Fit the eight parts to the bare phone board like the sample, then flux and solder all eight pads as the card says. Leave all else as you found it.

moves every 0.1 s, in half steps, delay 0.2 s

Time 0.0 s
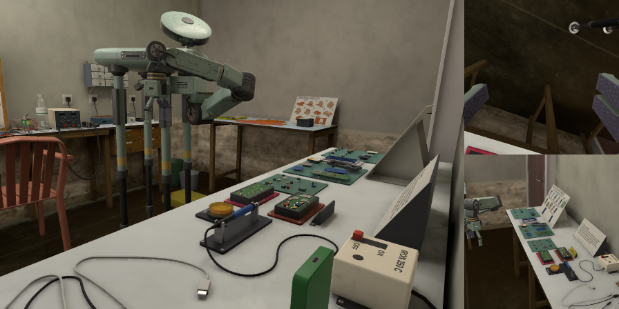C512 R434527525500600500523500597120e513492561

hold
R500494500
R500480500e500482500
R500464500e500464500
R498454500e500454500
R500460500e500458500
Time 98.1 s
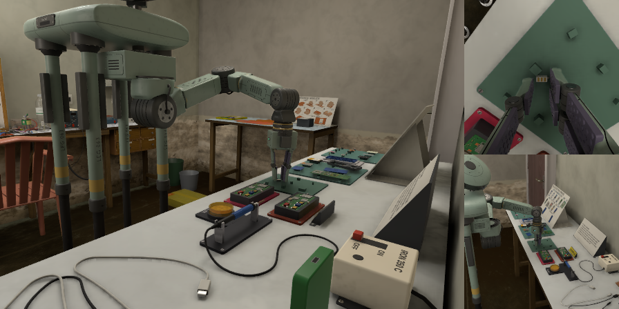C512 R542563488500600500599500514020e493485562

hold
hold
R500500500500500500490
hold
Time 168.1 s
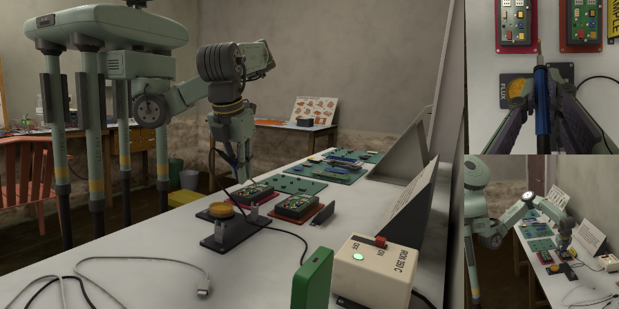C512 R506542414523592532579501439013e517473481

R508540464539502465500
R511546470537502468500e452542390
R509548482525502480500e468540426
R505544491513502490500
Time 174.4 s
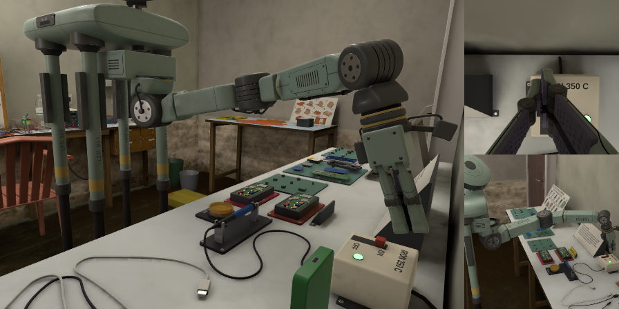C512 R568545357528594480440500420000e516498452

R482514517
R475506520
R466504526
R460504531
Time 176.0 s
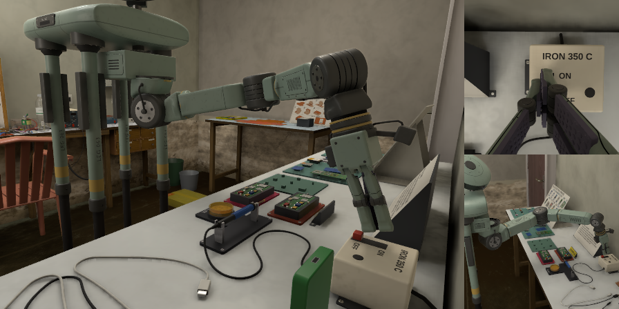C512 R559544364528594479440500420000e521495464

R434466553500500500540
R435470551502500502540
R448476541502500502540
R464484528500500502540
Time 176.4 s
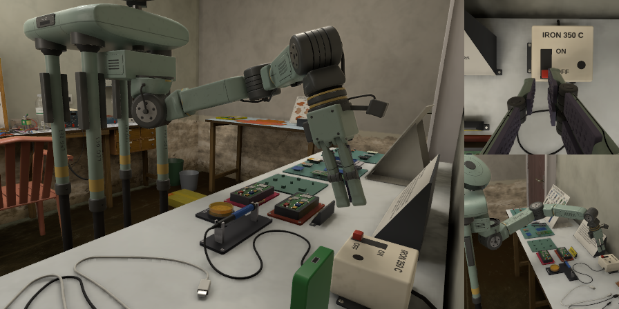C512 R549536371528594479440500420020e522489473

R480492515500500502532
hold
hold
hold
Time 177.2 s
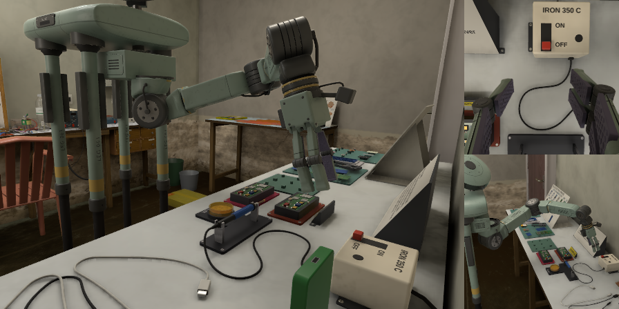C512 R541532378527594480440500420070e523485480

hold
hold
hold
hold
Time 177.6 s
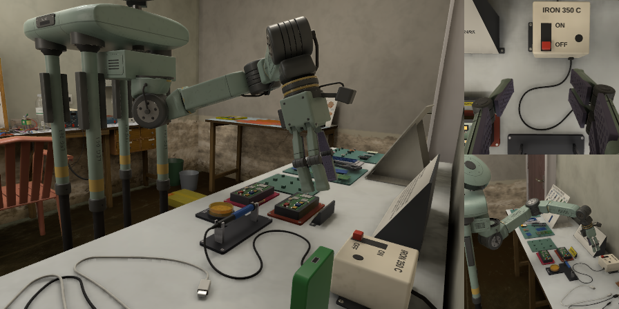C512 R541532378527594480440500420070e523485480

hold
hold
hold
hold
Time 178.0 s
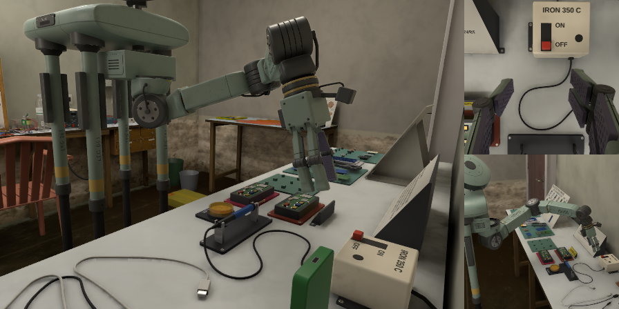C512 R541532378527594480440500420070e523485480

done
